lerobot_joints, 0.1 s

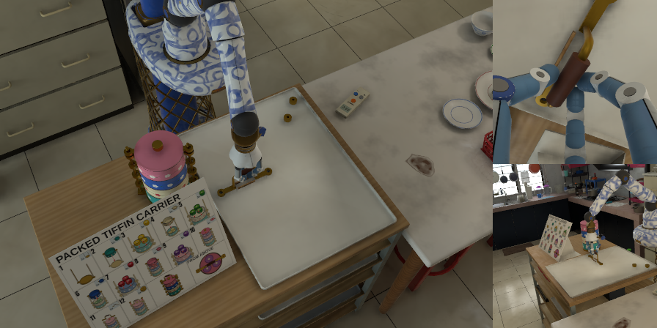R joints -4 43 -10 97 11 41 -12, 553 -35 70, 0 0 -100, 100 0 0, 15, tips 0 -25 148, 8 6 147, -9 6 147. Torso joints 581. Base. Camera 1308 -420 1419, -49 25 -84, 46 89 -1
{"j1.pos": -3.6, "j2.pos": 43.2, "j3.pos": -10.4, "j4.pos": 96.9, "j5.pos": 11.0, "j6.pos": 40.6, "j7.pos": -12.4, "grip.pos": 10, "thumb_x.pos": 0.0, "thumb_y.pos": -25.4, "thumb_z.pos": 148.0, "index_x.pos": 8.3, "index_y.pos": 5.8, "index_z.pos": 146.7, "middle_x.pos": -8.6, "middle_y.pos": 5.7, "middle_z.pos": 146.8, "t1.pos": 581.4, "forward.pos": 0.0, "left.pos": 0.0, "turn_left.pos": 0.0}

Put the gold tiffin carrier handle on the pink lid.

{"j1.pos": -3.6, "j2.pos": 43.2, "j3.pos": -10.4, "j4.pos": 96.9, "j5.pos": 11.0, "j6.pos": 40.6, "j7.pos": -12.4, "grip.pos": 0, "thumb_x.pos": 0.0, "thumb_y.pos": -15.4, "thumb_z.pos": 146.0, "index_x.pos": 8.3, "index_y.pos": 4.8, "index_z.pos": 146.2, "middle_x.pos": -8.1, "middle_y.pos": 4.9, "middle_z.pos": 146.5, "t1.pos": 581.5, "forward.pos": 0.0, "left.pos": 0.0, "turn_left.pos": 0.0}
